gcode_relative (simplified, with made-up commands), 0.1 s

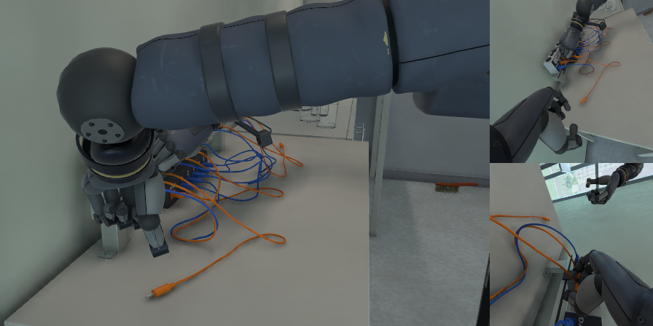R 558 228 108, 65 11 -76, -2 99 12, 0, tips 19 38 104, 19 53 106, 7 45 63, -10 43 56, -22 42 51. L 418 513 143, -13 -12 -98, -61 79 -2, 16, tips 17 -25 106, 17 -69 108, 6 -43 74, -10 -40 66, -21 -39 59. Base. Camera 186 953 397, 26 -91 -31, -96 -28 1

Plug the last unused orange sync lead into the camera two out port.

T1 G91 G1 X0.1 Y-0.5 Z0.3
T2 G91 G1 X0.5 Y-0.4 Z0.4 A0.0 B0.0 C0.0 S16.6
